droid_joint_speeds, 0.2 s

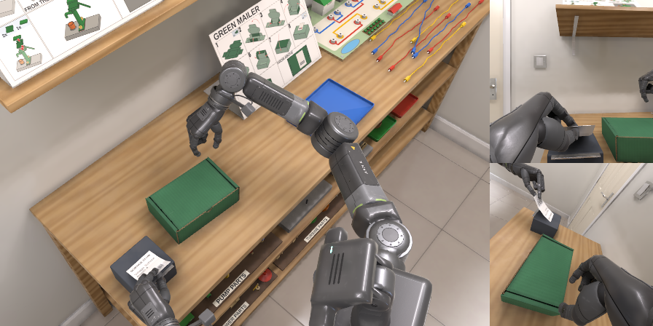R joints 95 55 -61 67 106 -89 -40, 571 -352 976, -7 4 -100, 55 83 -1, 24, tips 15 20 125, 15 74 125, 6 43 74, -10 40 66, -21 39 60. L joints 73 48 -74 128 -1 -42 111, 514 15 956, 40 -74 -54, -81 -1 -59, 0, tips 16 -41 124, 17 -51 125, 6 -45 63, -10 -43 56, -22 -42 51. Torso joints 186. Base. Camera 153 351 2018, 24 -54 -81, -91 -42 2

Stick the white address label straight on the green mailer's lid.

[0.00, 0.00, 0.00, 0.00, 0.00, 0.00, 0.00, 0.76, 0.000, 0.000, 0.000, 0.000, 0.000, 0.000, 0.000, 0.000, 0.000, 0.000, 0.000, 0.000, 0.000, 0.000, 0.000, 0.45, 0.07, -0.02, 0.15, 0.49, -0.16, -0.07, 1.00, 0.000, 0.000, 0.000, 0.000, 0.000, 0.000, 0.000, 0.000, 0.000, 0.000, 0.000, 0.000, 0.000, 0.000, 0.000, -0.001, 0.000, 0.000, 0.00]
